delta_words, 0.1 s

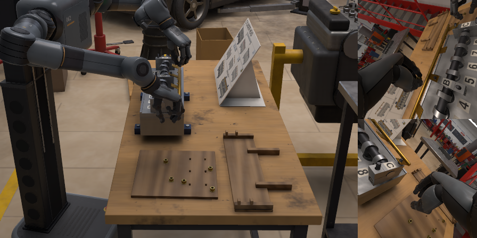R -36 724 1451, 0 100 0, 94 0 34, 21, tips 17 28 124, 25 65 125, 6 65 125, -13 40 67. L 1 650 1789, 5 100 8, -82 -1 58, 4, tips 17 -37 123, 24 -57 124, 6 -58 124, -14 -43 56. Base. Camera 865, 0 45 89, 100 0 0

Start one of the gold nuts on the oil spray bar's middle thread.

R right 0t500500500i500500500m500500500r500500500 L left 22 up 1 near 21 tipnear 2 ccw 7 tipright 3 close 4t501489496i500506498m500508496r500500500 B500500500
